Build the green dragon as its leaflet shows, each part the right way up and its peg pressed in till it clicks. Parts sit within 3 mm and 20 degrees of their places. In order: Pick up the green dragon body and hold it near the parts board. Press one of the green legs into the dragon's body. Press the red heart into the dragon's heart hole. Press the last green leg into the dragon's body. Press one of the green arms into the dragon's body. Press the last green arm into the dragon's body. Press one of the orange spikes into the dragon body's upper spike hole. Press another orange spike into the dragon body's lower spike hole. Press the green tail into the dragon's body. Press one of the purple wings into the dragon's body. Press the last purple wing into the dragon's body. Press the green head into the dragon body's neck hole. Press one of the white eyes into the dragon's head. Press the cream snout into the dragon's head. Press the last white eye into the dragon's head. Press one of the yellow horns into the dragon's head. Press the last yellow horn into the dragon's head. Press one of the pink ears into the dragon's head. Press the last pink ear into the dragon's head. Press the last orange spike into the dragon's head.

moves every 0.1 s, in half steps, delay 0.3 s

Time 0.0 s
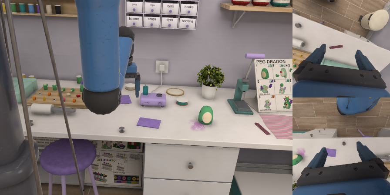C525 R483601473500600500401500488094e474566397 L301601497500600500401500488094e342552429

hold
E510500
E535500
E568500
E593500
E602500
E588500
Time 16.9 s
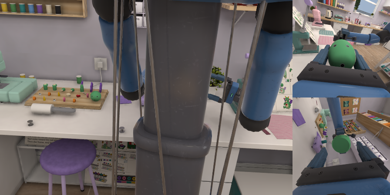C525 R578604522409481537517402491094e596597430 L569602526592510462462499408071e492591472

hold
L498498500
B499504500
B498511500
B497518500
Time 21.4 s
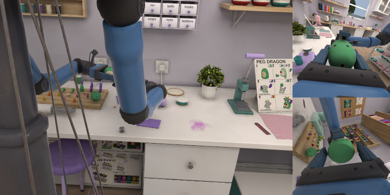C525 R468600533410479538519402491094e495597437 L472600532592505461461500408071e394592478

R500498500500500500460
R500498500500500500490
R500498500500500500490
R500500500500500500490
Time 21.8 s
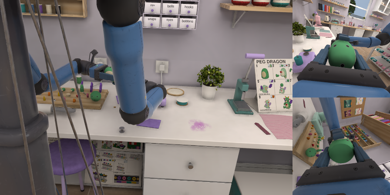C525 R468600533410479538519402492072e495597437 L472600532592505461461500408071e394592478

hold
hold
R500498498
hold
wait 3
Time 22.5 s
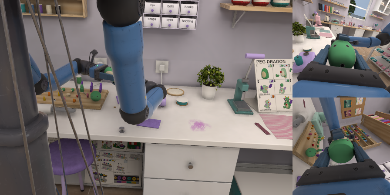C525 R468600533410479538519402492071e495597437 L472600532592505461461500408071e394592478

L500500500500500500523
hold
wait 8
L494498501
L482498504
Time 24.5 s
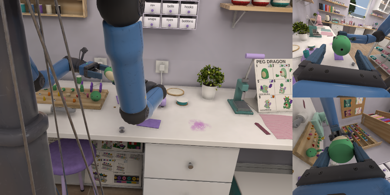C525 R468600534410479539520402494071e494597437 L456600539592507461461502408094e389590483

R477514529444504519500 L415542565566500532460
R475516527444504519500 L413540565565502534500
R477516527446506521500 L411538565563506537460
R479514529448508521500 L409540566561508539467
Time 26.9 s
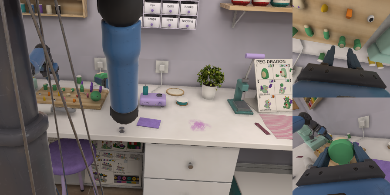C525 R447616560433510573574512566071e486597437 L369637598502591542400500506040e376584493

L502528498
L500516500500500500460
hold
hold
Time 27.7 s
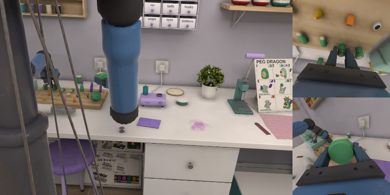C525 R447615560433510573574512566071e486597437 L369646598502591542400500506025e376583494

L500488498
L500478498
L502466498
L509456493500496498500
L525452487498490496500
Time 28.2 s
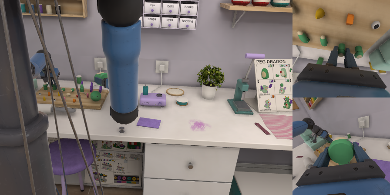C525 R447616560433510573574512566071e486597437 L369644597502591542400500506024e376583493

L547450472495484493500
L573450457495474489500
L588448447494468487500
L595446440496466486500
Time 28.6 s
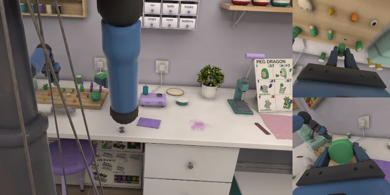C525 R447615560433510573574512566071e486597437 L373634595502591541400502500024e377585492

L599444437498464484500
L599442437500464482500
L599442435502466482500
L599442433503466479500
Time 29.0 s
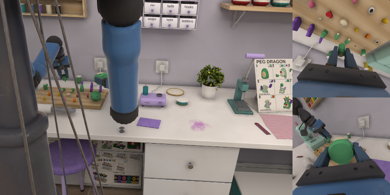C525 R447615560433510573574512566071e486597437 L392623583502592539404512476024e384589484

L599440435505466477500
L599438433507466475500
L595442436507468475500
L589448441507472475500
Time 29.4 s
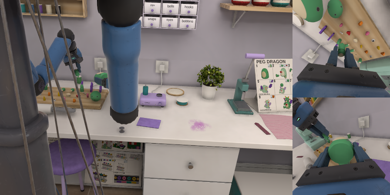C525 R447615560433510573574512566071e486597437 L414610569504591542416526452024e391593477

L577466454505478477500
L557490473504486483500
L537506489503494492500
L518512498
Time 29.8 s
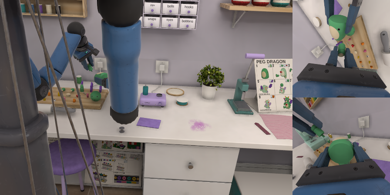C525 R447615559433510573574512566071e486597437 L434598556510587549435543437024e397594471

L508510501
hold
hold
hold
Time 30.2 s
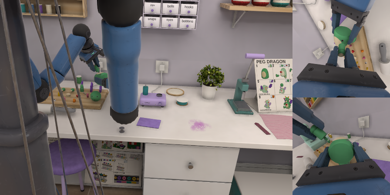C525 R447615560433510573574512566071e486597437 L441599553512585551441547435024e399595468

hold
L500504502500498498500
L502508504500498496500
L504510503
L506510501
L506508501
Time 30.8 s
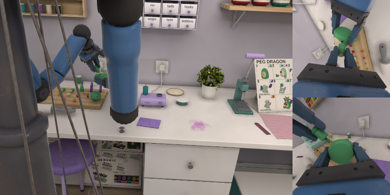C525 R447615559433510573574512566071e486597437 L441600554513585550441547434024e399595468

L504506501
hold
hold
hold
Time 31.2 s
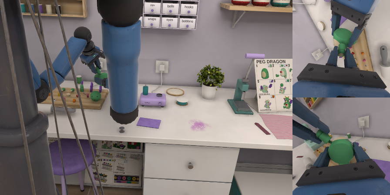C525 R448615560433510573574512566071e486597437 L442602554513585550442548434024e399595468

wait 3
L500498498
hold
hold
L504502500
L506506501
L506508501
L508510501
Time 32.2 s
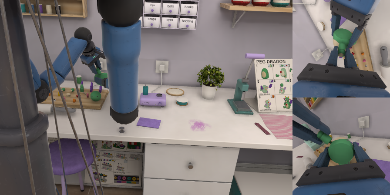C525 R447615560433510573574512566071e486597437 L442603555514585550442548434024e399595467

L508514501
L510516503
R494490499502498502500 L512516502
L512518501
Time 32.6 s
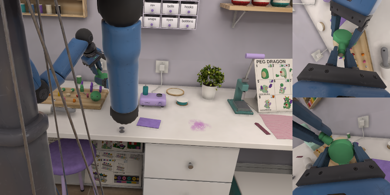C525 R448616560433511574574513566071e486597437 L443604555513585550442548434024e399595467

L510516501
hold
hold
L504506500
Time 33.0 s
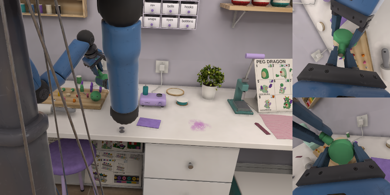C525 R449617560434511574575513565072e486598437 L444606555512585551442548434024e399595467

L500498498500500498500
L496494499502498498500
L494492497502498500513
L496494499
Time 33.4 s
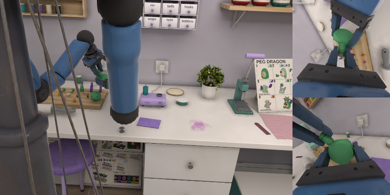C525 R449617560434511574575513565072e486598437 L444605555513585551443548434024e399595467

hold
hold
hold
L500498498
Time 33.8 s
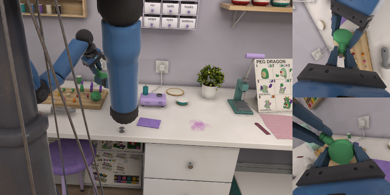C525 R447615560433510573574513566072e486597437 L443604555512584552443549434027e399595467

hold
L496490497
L489482495
L481470492
R501500496 L473464493499502504500
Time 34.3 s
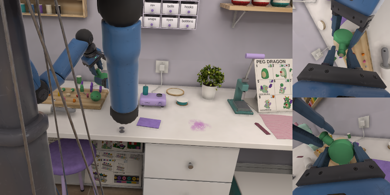C525 R447616560433510573574513566072e486597437 L443604555512585552443549434037e399595467

R507508489501496496500 L462482503495510511500
R512516482503492492500 L456510516490520517500
R519526475502488488500 L449546530483530526500
R524534469502486488500 L447574541478540531500
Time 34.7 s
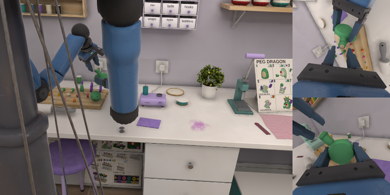C525 R448616559432511573574512567072e486597437 L438598554511585551441547434037e399595468

R524536463501484490500 L447586543476546531500
R521536461499484492500 L447590541477548527500
R521534459499484492500 L446590539478550521500
R521532459499484492500 L448590539480552517500
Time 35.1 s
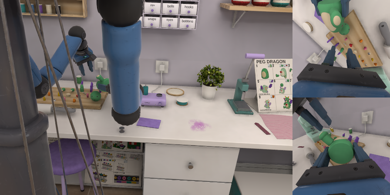C525 R452623553427516566568505573072e488598436 L427610561505593537418525448037e397593474

R521530459497484492500 L454588536483552512500
R521532461497484492500 L462582531487548510500
R518534466497486494500 L471560524493536507500
R514534470500488496500 L482536514497522504500
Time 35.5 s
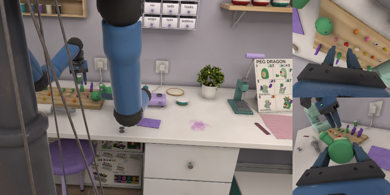C525 R457631544420522557558501581072e490598435 L415630570501598519402505481037e394590482

R512532480500492496500 L493516507500512502500
R505532489
R501526496
R502518498 L500498498500498500500
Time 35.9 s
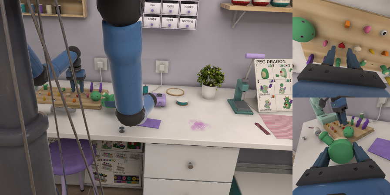C525 R461639537416526548550500587072e491598435 L410642575500599513400500505037e392586489

R500508500
R500504500
hold
hold
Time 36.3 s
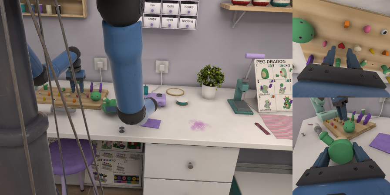C525 R461644536416527547549500587072e492597437 L409643575500599513400500505037e392586489

L500500500
hold
hold
R502500498
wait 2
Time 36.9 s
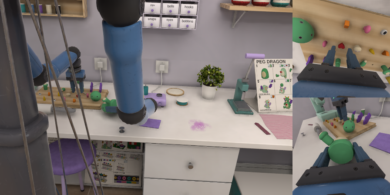C525 R461644536416527547549500587072e492597437 L409643575500599513400500505037e392586489

hold
L500504500
L500512500
L500520498500502500500
L500524498
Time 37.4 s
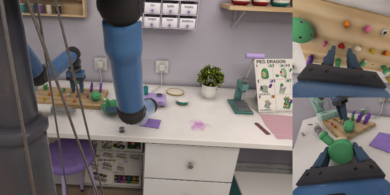C525 R462644536416527548549500587072e492597437 L409643575500599513400500505037e392586489

L500520498
L502514498502500500463
L502508498
L500502498
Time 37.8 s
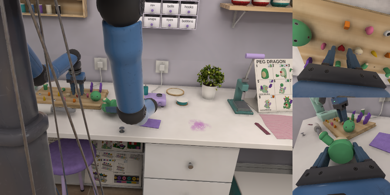C525 R462644536416527547549500587071e492597437 L409647575501599513400500506037e392586489

hold
hold
hold
L500498500
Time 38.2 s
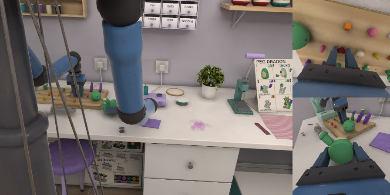C525 R462644536416527548549500587071e492597437 L410649575501599514400500506024e392586488

L500494500
L500486500
L500476500
L502466498498500498500
L507462489496492497500
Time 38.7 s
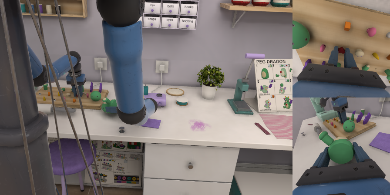C525 R462644536416527547549500587071e492597437 L410648575501599514400500506023e392586488

L516460480491484493500
L530464464484472486500
L542466452477460481500
L551470443473454479500
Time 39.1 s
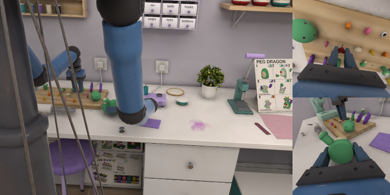C525 R462644536416527547549500587071e492597437 L411641573502599512400502502023e392586488

L559470440471450479500
L563476442469450480500
L568482445470450482500
L572488449468448486500
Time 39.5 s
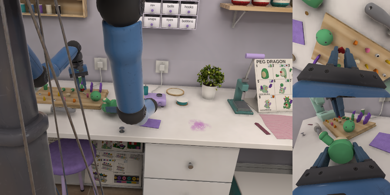C525 R462644536416527547549500587071e492597437 L420634563515599498405513470023e393587487

L575494452468448488500
L573502457470452490500
L566508462473458493500
L553516471481470496500
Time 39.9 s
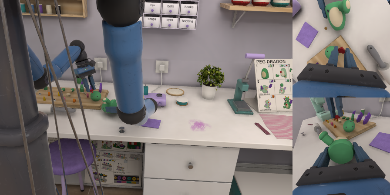C525 R462644536416527547549500587071e492597437 L436630551530594484426512433023e395588485

L538520479488482498500
L523518487
L511512493500496498500
L506506497
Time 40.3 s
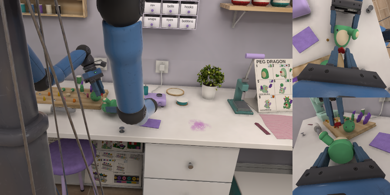C525 R462644536416527547549500587071e492597437 L449633543539589478448501415023e398589483

L502502498500500500500
hold
hold
L502502498500500502500
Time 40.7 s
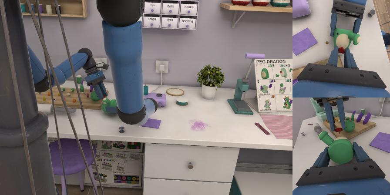C525 R462644536416527547549500587071e492597437 L451635542540589478451501413023e398590481

L503508496498500502500
L505510495498500502500
L505510495
L505508495
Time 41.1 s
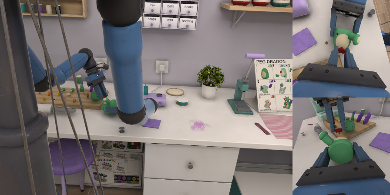C525 R462644536416527547549500587071e492597437 L452636542539589477450500413023e398589481

L503506496
L502504498
hold
hold
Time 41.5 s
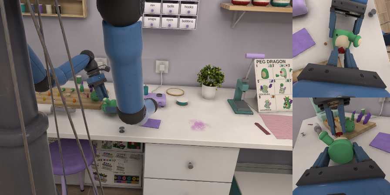C525 R462644536416527547549500587071e492597437 L453638541539589477450499413023e399589481

L502502498
L504504498
L505508495
L505510495
L507514493
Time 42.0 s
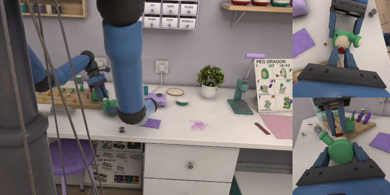C525 R462644536416527547549500587071e492597437 L453639541539589477450499413023e399589481

L509516493
L509516493
hold
hold
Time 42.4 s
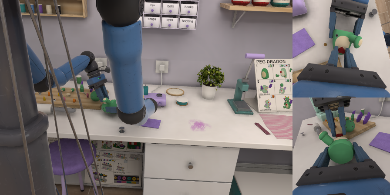C525 R462645536416527548550500587071e492597437 L454639541539589477450499413023e399589481

L502506498
L498500500500500500512
L498498500
hold
hold
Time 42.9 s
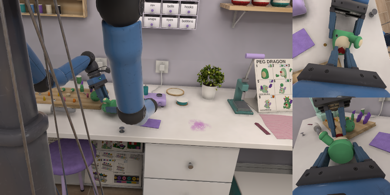C525 R462645536416527548550500587071e492597437 L454639540539589477450499413023e399589481

hold
hold
L500496500
L496490502
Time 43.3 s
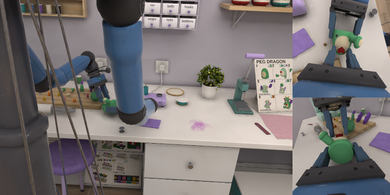C525 R462645536416527547549500587071e492597437 L454639541539589477450499413035e399590481

L489484505
R500494500502500500500 L475472513504504500500
R500492500504502500500 L463464525508510499500
R500486502506504497500 L442466537514520496500
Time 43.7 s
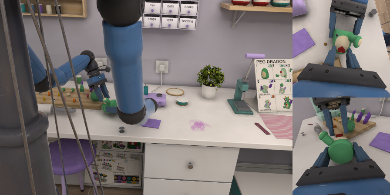C525 R462645536416527547549500587071e492597437 L453638541539589477450499413035e399589481

R500480504509506493500 L422472550524528495505
R501474506515506488500 L409478560530534498500
R497472504518504486500 L401486563532538502500
R495472505520504481500 L397492565533536506500
